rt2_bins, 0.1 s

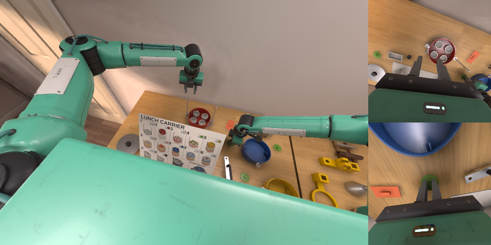R 491 -192 42, 0 0 -100, -99 11 0, 12. L 629 108 262, 13 3 -99, 11 -99 -2, 38. Base. Camera 124 15 738, 52 13 -84, 25 -97 0

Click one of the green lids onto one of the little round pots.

0 129 144 134 127 128 135 255 120 145 129 128 129 116 168 128 128 128
